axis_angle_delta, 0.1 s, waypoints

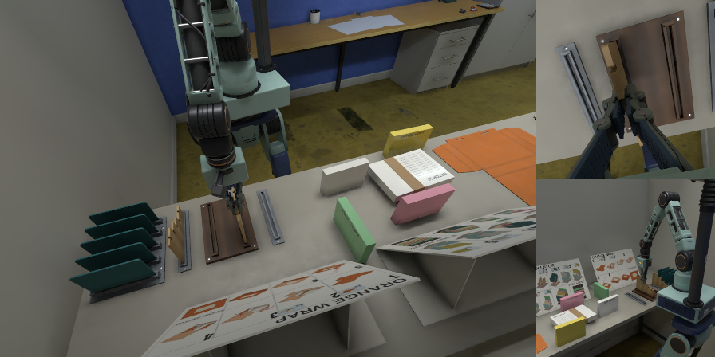R 431 -141 109, 0 0 -100, -8 -100 0, 5. Base. Camera 842 -151 638, -66 17 -73, 34 94 -8

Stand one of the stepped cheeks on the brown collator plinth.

position: 0.0 0.0 -0.7; rotation: -0.33 0.92 -0.20 0.4; gripper: 0.0
base: 0.0 0.0 0.0
